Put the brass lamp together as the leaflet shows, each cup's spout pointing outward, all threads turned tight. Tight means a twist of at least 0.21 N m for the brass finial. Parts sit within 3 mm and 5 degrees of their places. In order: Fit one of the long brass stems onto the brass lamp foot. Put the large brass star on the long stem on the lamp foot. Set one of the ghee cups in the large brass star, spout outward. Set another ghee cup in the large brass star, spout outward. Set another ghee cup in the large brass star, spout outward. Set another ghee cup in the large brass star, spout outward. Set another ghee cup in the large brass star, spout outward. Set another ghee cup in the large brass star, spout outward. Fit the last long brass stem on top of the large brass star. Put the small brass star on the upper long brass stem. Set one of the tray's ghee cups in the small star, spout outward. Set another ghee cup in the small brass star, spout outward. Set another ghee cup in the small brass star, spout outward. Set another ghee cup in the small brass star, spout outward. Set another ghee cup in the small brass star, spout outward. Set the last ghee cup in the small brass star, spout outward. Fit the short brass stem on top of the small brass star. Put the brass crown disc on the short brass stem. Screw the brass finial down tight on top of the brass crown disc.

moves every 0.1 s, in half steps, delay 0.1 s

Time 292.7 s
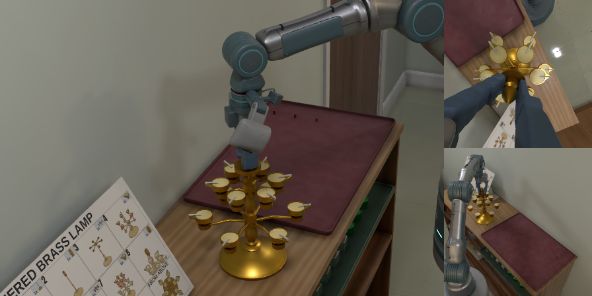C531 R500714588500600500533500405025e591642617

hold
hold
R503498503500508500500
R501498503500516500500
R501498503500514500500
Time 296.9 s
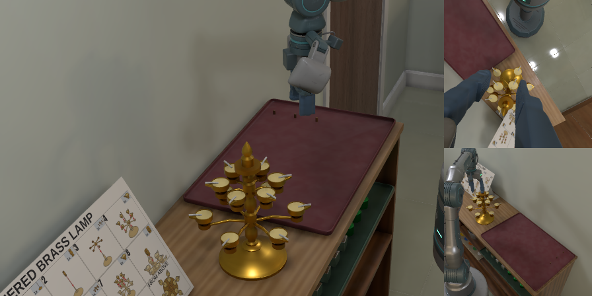C531 R531687596501600500520500402051e621623626

done
